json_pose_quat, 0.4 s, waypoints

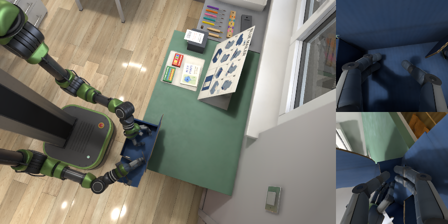R 611 -57 805, 56 66 -50, -32 -38 -87, 9, tips 0 -13 145, 12 13 146, -12 13 146. L 596 68 782, 61 -4 -79, -19 -98 -10, 44, tips 0 30 145, 12 -30 147, -12 -33 145. Base. Camera 738 -102 1995, -5 28 -96, 95 29 3
{"right": {"position": [0.611, -0.057, 0.805], "rotation": [0.471, -0.812, 0.298, -0.171], "gripper": 0.009, "thumb": [0.000, -0.013, 0.145], "index": [0.012, 0.013, 0.146], "middle": [-0.012, 0.013, 0.146]}, "left": {"position": [0.596, 0.068, 0.782], "rotation": [0.015, -0.940, 0.105, -0.324], "gripper": 0.044, "thumb": [0.000, 0.030, 0.145], "index": [0.012, -0.030, 0.147], "middle": [-0.012, -0.033, 0.145]}, "base": [0.000, 0.000, 0.000]}

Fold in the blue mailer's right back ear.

{"right": {"position": [0.616, -0.051, 0.805], "rotation": [0.471, -0.812, 0.299, -0.171], "gripper": 0.010, "thumb": [0.000, -0.015, 0.146], "index": [0.012, 0.013, 0.147], "middle": [-0.012, 0.013, 0.147]}, "left": {"position": [0.596, 0.070, 0.766], "rotation": [0.021, -0.943, 0.110, -0.315], "gripper": 0.045, "thumb": [0.000, 0.032, 0.146], "middle": [-0.012, -0.030, 0.146]}}
